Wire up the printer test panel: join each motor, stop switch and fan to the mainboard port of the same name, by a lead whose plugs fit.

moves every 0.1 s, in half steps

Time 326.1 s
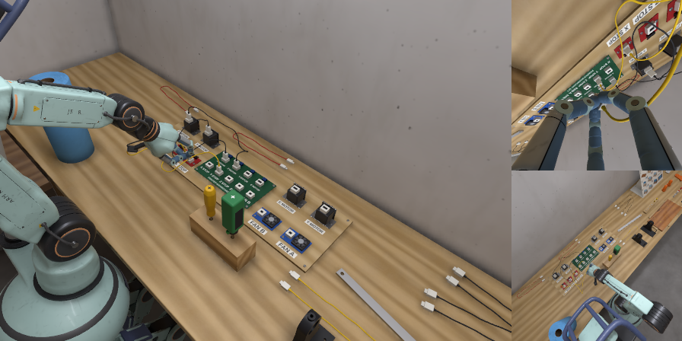C544 R456670439541583537533449579003t500497644i512503645m487504645e375582357

R533528500506530522500
R527534520506526523500t500512492i480492488m520492488
R518538538507524525500
R514542549508522527500
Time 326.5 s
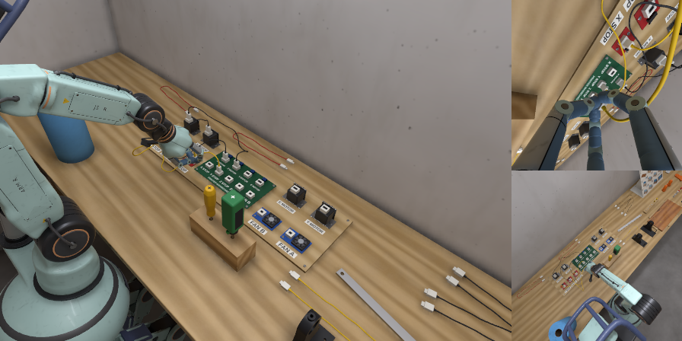C544 R461678444532589533557454568003t500498644i512503645m487504645e384579369

R514546558507518525500
R521552570505510515500
R530556574
R530546561
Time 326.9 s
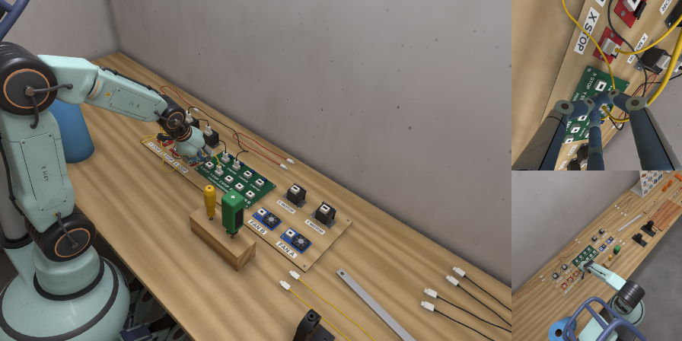C544 R465689459525591533566459563003t500498644i512503645m487504645e400580384

R525530544502498499500
R515512522
R506504508
hold
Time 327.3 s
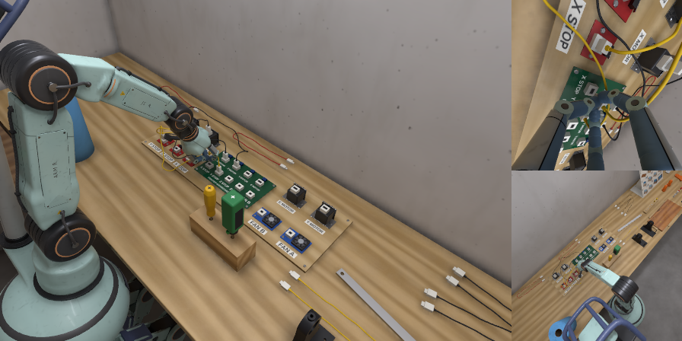C544 R468692463525590534565458563003t500498644i512503645m487503645e406582391

hold
hold
hold
hold
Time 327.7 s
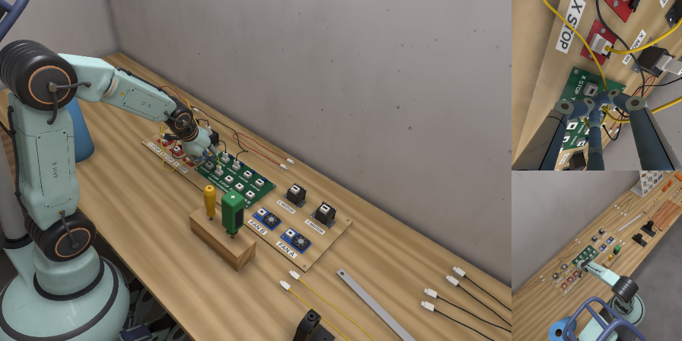C544 R468692463525590534565458563003t500498644i512503645m487503645e406582391

hold
hold
hold
hold
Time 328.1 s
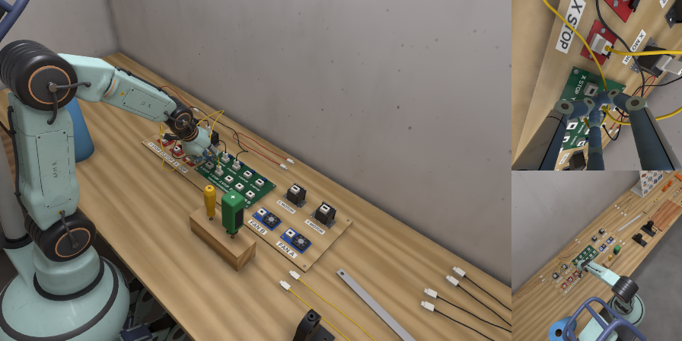C544 R468692463525590534565458563003t500498644i512503645m487503645e406582391

hold
hold
hold
R500504500
R502510499499500503500
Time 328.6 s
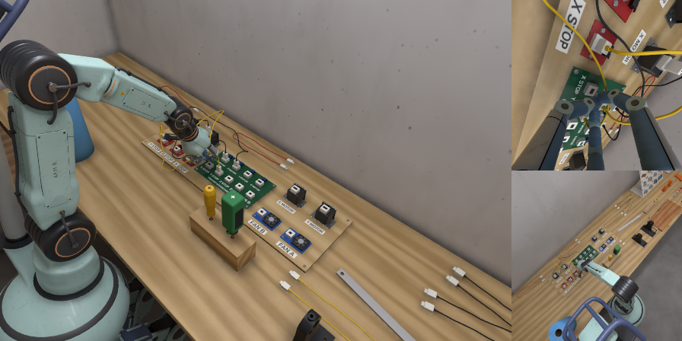C544 R468692463525590534565458563003t500498644i512503645m487503645e406582391

R501512497
R499510498499500503500
R500508500
R500506500
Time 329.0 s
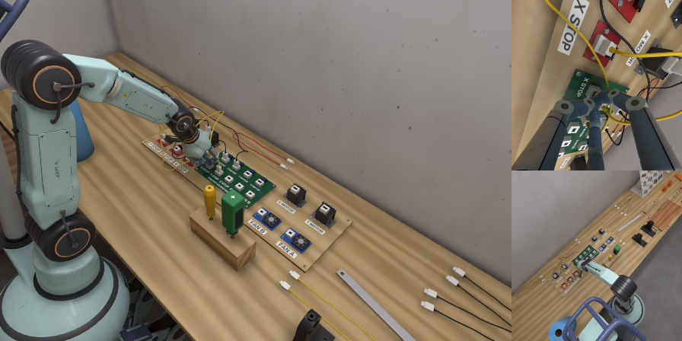C544 R468694463524591534566459564003t500498644i512503645m487503645e407582392

R500504500
R500504500
R500506500
R500506500
